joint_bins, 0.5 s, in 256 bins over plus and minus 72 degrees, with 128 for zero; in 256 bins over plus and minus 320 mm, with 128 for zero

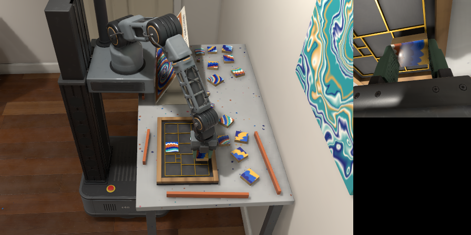R joints 52 55 85 0 40 -144, 376 -411 873, 0 1 -100, 100 3 0, 47. Torso joints 587. Base. Camera 262 -1329 2007, 1 70 -71, 100 0 1

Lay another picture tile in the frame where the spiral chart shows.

128 131 127 128 126 128 113 128 128 128 128
